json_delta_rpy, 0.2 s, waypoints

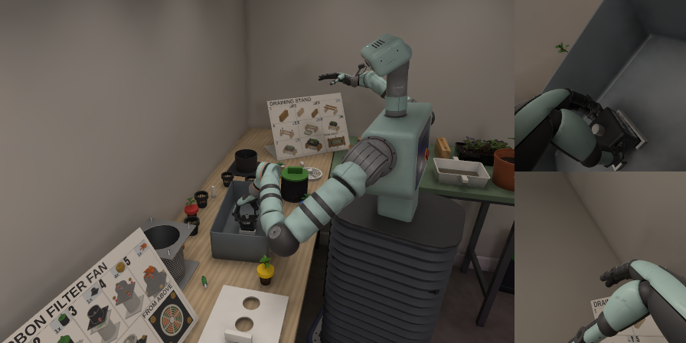R 442 -480 388, 62 77 -15, 78 -62 5, 81, tips 13 -10 103, 18 89 104, 3 90 105. L 441 234 48, -15 4 -99, -93 -36 13, 44, tips 13 -12 105, 20 -68 105, 6 -69 105. Base. Camera -148 1176 829, 44 -76 -47, -87 -50 -1

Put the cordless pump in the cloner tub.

{"right": {"position": {"x": 0.0, "y": 0.1, "z": 0.0}}, "left": {"position": {"x": 0.7, "y": 2.1, "z": -0.4}, "rotation": {"roll": -2.2, "pitch": -1.0, "yaw": 0.5}, "grip": 0.37, "thumb": {"thumb_x": 2.0, "thumb_y": -27.4, "thumb_z": -7.0}, "index": {"index_x": -1.3, "index_y": 15.1, "index_z": -2.1}, "middle": {"middle_x": -0.5, "middle_y": 14.1, "middle_z": -3.2}}, "base": {"forward": -0.1, "left": 0.0, "turn_left": 0.0}}
